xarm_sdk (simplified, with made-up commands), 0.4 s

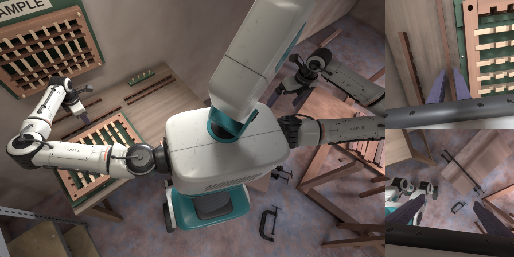R 225 -370 1039, 0 0 -100, 0 -100 0, 128. L 437 503 843, 0 0 -100, -91 -42 0, 21. Base. Camera -162 194 1729, 45 -19 -87, -24 -97 9
right.set_servo_cartesian([225.2, -369.9, 1038.6, 180.0, -0.1, 0.0])
right.set_gripper_position(850)
left.set_servo_cartesian([436.7, 503.4, 842.9, 180.0, 0.1, -65.2])
left.set_gripper_position(141)
base.move(0.0, 0.0, 0.0)

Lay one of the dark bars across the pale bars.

right.set_servo_cartesian([225.1, -369.8, 1038.6, 180.0, -0.1, 0.0])
left.set_servo_cartesian([436.7, 503.5, 834.2, 180.1, 0.1, -65.1])
